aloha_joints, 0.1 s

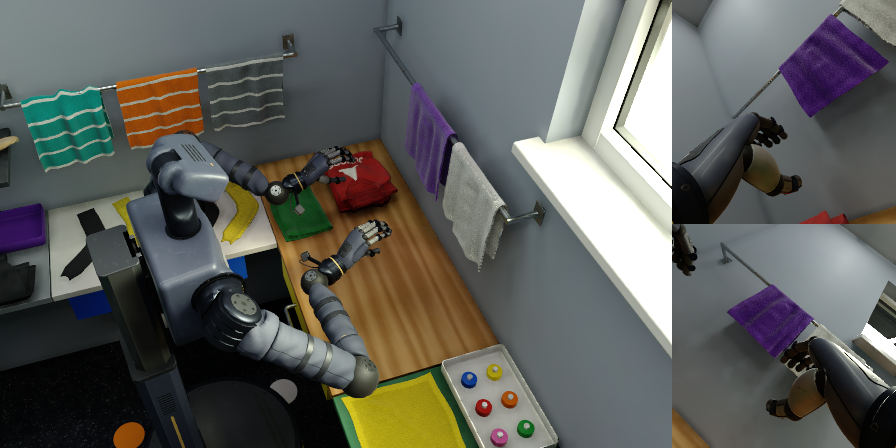R joints 52 30 -89 117 -53 -79 82, 550 -21 1032, 93 3 -36, 35 22 91, 60, tips 15 9 124, 21 84 125, 4 84 126, -13 85 122, -28 86 109. L joints 43 65 -73 115 -59 -57 120, 599 272 1032, 93 -3 -37, -37 2 -93, 61, tips 15 -9 125, 21 -84 125, 4 -85 125, -12 -85 122, -28 -87 110. Torso joints 709. Base. Camera -98 -1083 2397, 30 62 -73, 90 -44 -1
[0.754, 1.135, -1.282, 2.013, -1.030, -1.003, 2.090, 0.63, 0.015, -0.009, 0.125, 0.021, -0.084, 0.125, 0.004, -0.085, 0.125, -0.012, -0.085, 0.122, -0.028, -0.087, 0.110, 0.904, 0.524, -1.546, 2.048, -0.925, -1.372, 1.433, 0.62, 0.015, 0.009, 0.124, 0.021, 0.084, 0.125, 0.004, 0.084, 0.126, -0.013, 0.085, 0.122, -0.028, 0.086, 0.109, 0.709, 0.000, 0.000, 0.000]

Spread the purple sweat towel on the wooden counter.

[0.744, 1.021, -1.268, 1.910, -1.188, -1.084, 2.128, 0.63, 0.015, -0.009, 0.125, 0.021, -0.085, 0.125, 0.004, -0.085, 0.125, -0.012, -0.085, 0.122, -0.029, -0.086, 0.109, 0.933, 0.512, -1.560, 1.932, -1.071, -1.294, 1.526, 0.62, 0.015, 0.009, 0.124, 0.021, 0.084, 0.125, 0.004, 0.084, 0.126, -0.013, 0.085, 0.122, -0.028, 0.087, 0.109, 0.709, 0.000, 0.000, 0.000]
